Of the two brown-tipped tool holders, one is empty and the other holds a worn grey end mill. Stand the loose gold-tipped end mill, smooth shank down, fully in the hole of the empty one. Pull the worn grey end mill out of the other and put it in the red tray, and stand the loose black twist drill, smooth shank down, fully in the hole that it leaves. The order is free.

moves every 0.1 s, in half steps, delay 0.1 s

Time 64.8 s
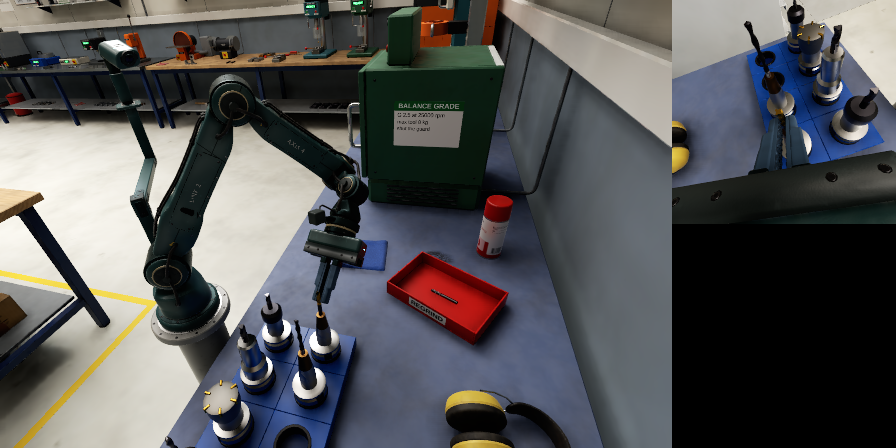C534 R479623367468564430409500542006

R500512500
R500512500
R500510500
R500508500
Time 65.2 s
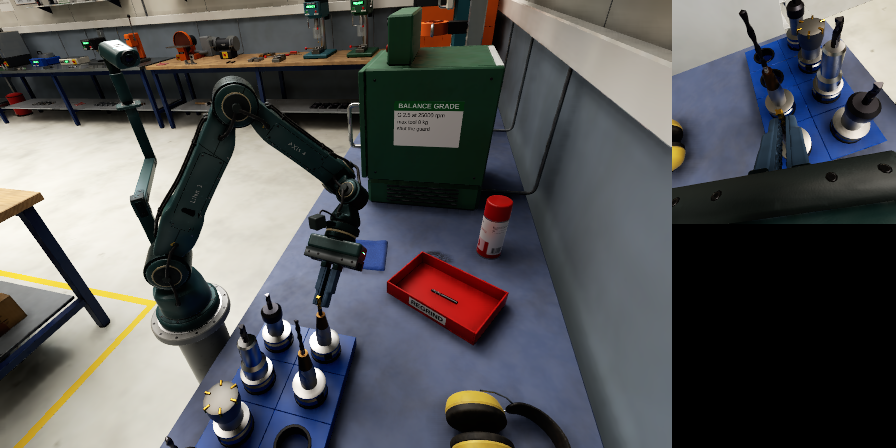C534 R479625367468564430409500542006

R500508500
R500508500
R500508500
R502512501
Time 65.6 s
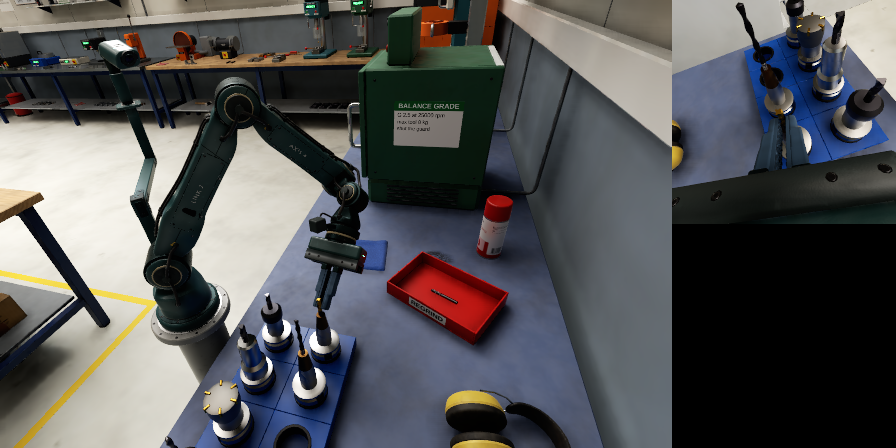C534 R479627367468564430409500542006

R500500500
hold
hold
hold
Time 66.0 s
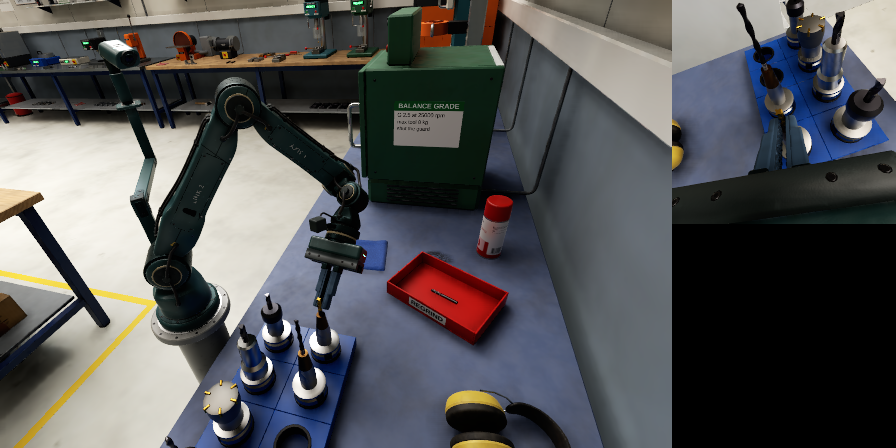C534 R479627367468564430409500542006

hold
hold
R500500500500500500522
hold
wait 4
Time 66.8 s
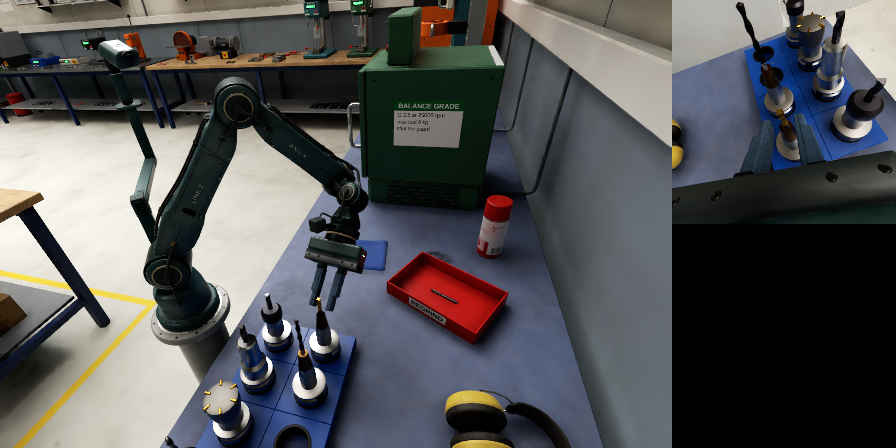C534 R479627367468564430409500542028

R503490508
R509472521
R517452533507506492512
R519436543521516480500
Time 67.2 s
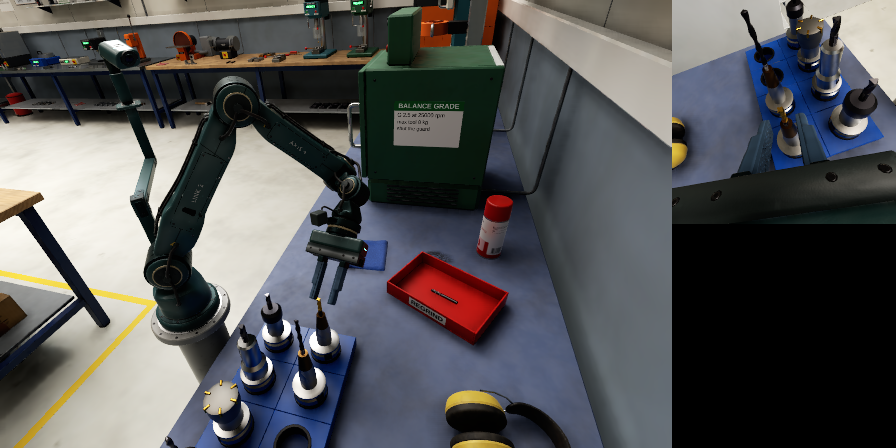C534 R481623370468565431409500543038

R520426545531522472510
R520418545535524467500
R513434536528518473500
R506468518
